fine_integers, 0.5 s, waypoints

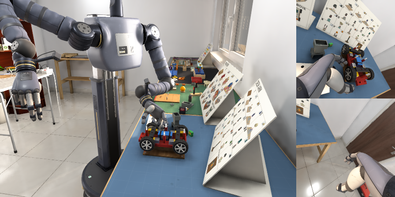R 280 -521 952, 0 0 -100, 94 -34 0, 76, tips 15 1 125, 24 92 125, 6 92 126, -10 40 66, -21 39 60. L 437 -120 815, 45 -80 -39, -79 -56 25, 70, tips 15 -4 124, 24 -89 126, 6 -89 126, -10 -40 66, -21 -39 59. Base. Camera 987 -698 1216, -67 67 -33, 71 71 0
27968,-52090,95161,-25744,-18000,60,7572,1489,121,12462,2420,9211,12544,635,9174,12565,-958,4012,6613,-2089,3876,5976,43670,-11963,81504,20003,-8219,11310,6955,1503,-427,12420,2393,-8886,12559,629,-8877,12566,-969,-3985,6590,-2130,-3883,5928,0,0,0

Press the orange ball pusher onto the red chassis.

28007,-52052,95154,-25750,-18005,59,7568,1495,129,12464,2418,9228,12542,636,9158,12563,-966,3995,6563,-2065,3868,5981,42537,-10260,86580,19983,-8260,11167,7045,1460,-374,12423,2390,-8907,12558,624,-8871,12564,-974,-3983,6612,-2111,-3888,5953,4,0,3
